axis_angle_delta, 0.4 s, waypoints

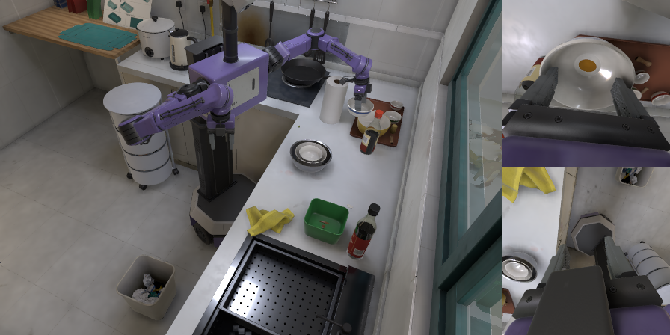R 331 -310 1076, 0 0 -100, -71 -71 0, 60. L 483 465 956, 20 7 -98, -28 96 1, 87. Base. Camera 1064 -923 1899, -49 52 -70, 71 70 2

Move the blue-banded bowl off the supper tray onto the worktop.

right position: 0.1 0.0 0.0
left position: -1.5 -9.9 -5.0; rotation: -0.07 -0.01 -1.00 9.0; gripper: 9.4
base: 0.0 0.0 0.1
